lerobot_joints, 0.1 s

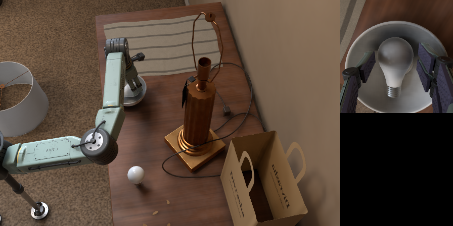R joints 14 103 -83 94 -84 91 53, 699 311 74, 14 7 -99, 45 -89 0, 62. Torso joints 530. Camera 695 -623 1338, 9 52 -85, 99 -16 0
{"j1.pos": 14.5, "j2.pos": 102.6, "j3.pos": -83.0, "j4.pos": 93.9, "j5.pos": -84.1, "j6.pos": 90.7, "j7.pos": 53.5, "grip.pos": 52, "t1.pos": 530.2}

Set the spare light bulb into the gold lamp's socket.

{"j1.pos": 16.4, "j2.pos": 106.2, "j3.pos": -78.9, "j4.pos": 94.0, "j5.pos": -81.3, "j6.pos": 93.0, "j7.pos": 52.5, "grip.pos": 52, "t1.pos": 530.2}
